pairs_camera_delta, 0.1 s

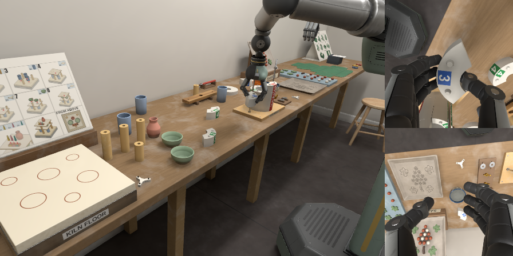R 689 -524 1575, -5 90 43, -68 29 -67, 49, tips 0 -35 144, 23 33 146, 0 33 146, -23 33 146. L 267 -134 1201, -4 90 43, -96 -16 24, 26, tips 0 21 143, 23 -20 145, 0 -23 147, -23 -19 146. Base. Camera 536, 5 -90 -44

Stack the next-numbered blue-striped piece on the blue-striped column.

R: position x=+0 y=+0 z=+1 grip=+1 thumb thumb_x=+0 thumb_y=+0 thumb_z=+0 index index_x=+0 index_y=+1 index_z=+0 middle middle_x=+0 middle_y=+1 middle_z=+0 ring ring_x=+0 ring_y=+1 ring_z=+0 | L: position x=+35 y=-35 z=+10 rotation rx=+0.2 ry=-10.1 rz=-5.6 grip=-15 thumb thumb_x=+0 thumb_y=-24 thumb_z=-10 index index_x=+0 index_y=+13 index_z=-5 middle middle_x=+0 middle_y=+19 middle_z=-7 ring ring_x=+0 ring_y=+13 ring_z=-4 | base forward=+0 left=+0 turn_left=+0.0
